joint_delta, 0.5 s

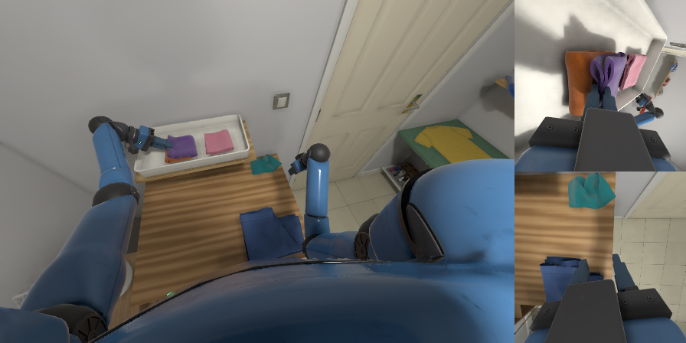R joints 18 4 117 10 -103 -25, 491 -313 1064, 34 6 -94, 17 -98 0, 45. L joints 16 53 45 47 -105 -5, 698 233 1170, 5 -72 -69, 0 -69 72, 10. Torso joints 836. Base. Camera 98 -18 1749, 53 -14 -84, -26 -97 0

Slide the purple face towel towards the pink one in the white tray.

L496479577502485527493
